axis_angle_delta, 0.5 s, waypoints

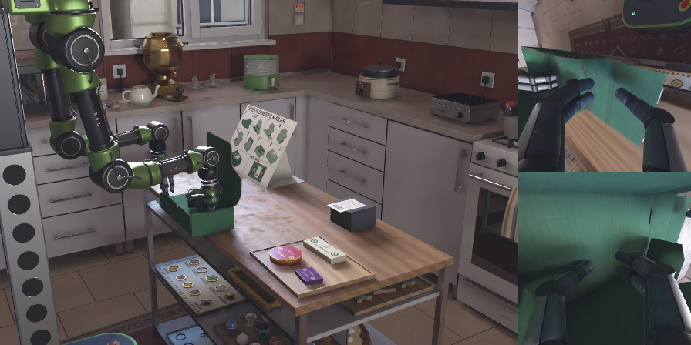R 466 -79 831, 2 53 -85, -4 85 53, 30, tips 0 -24 145, 12 23 146, -12 23 147. L 412 161 848, -1 -67 -74, 2 74 -67, 30, tips 0 24 145, 12 -23 146, -12 -22 147. Base. Camera -244 -1893 1631, 43 84 -32, 89 -46 0

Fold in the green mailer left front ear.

right position: -0.1 -0.3 -0.8; rotation: -0.30 0.94 0.15 0.1; gripper: 5.6; thumb: 0.0 -2.7 0.2; index: 0.0 0.0 0.0; middle: 0.0 0.0 0.0
left position: -7.0 -3.6 -0.4; rotation: 0.00 -0.01 -1.00 11.0; gripper: 3.0; thumb: 0.0 0.0 0.0; index: 0.0 0.0 0.0; middle: 0.0 0.0 0.0
base: 0.0 0.0 0.0
